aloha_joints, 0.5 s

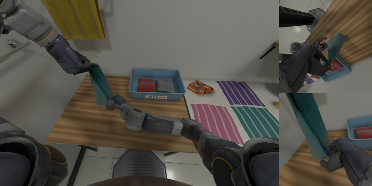R joints 8 37 -80 112 -4 -70 112, 382 176 154, 9 78 -62, 99 -11 0, 10, tips 15 29 124, 15 65 125, 6 43 74, -10 40 66, -21 39 59. L joints 58 100 -47 101 112 -109 -134, 435 210 387, 75 -30 -59, 64 8 76, 0, tips 19 -38 123, 16 -54 124, 7 -45 63, -10 -43 56, -22 -41 51. Torso joints 501. Base. Head 0 52. Camera 108 1 615, 61 0 -79, 0 -100 0
[1.007, 1.740, -0.813, 1.760, 1.948, -1.894, -2.345, 0.00, 0.019, -0.038, 0.123, 0.016, -0.054, 0.124, 0.007, -0.045, 0.063, -0.010, -0.043, 0.056, -0.022, -0.041, 0.051, 0.135, 0.641, -1.400, 1.952, -0.072, -1.225, 1.952, 0.11, 0.015, 0.029, 0.124, 0.015, 0.065, 0.125, 0.006, 0.043, 0.074, -0.010, 0.040, 0.066, -0.021, 0.039, 0.059, 0.501, 0.000, 0.000, 0.000, 0.000, 0.908]

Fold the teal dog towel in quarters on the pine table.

[1.008, 1.740, -0.813, 1.760, 1.948, -1.894, -2.345, 0.00, 0.016, -0.047, 0.120, 0.018, -0.046, 0.121, 0.007, -0.044, 0.063, -0.010, -0.043, 0.056, -0.021, -0.041, 0.051, 0.132, 0.648, -1.390, 1.939, -0.060, -1.213, 1.946, 0.00, 0.015, 0.036, 0.125, 0.016, 0.056, 0.125, 0.007, 0.043, 0.074, -0.010, 0.040, 0.066, -0.021, 0.039, 0.059, 0.501, 0.000, 0.000, 0.000, 0.001, 0.908]
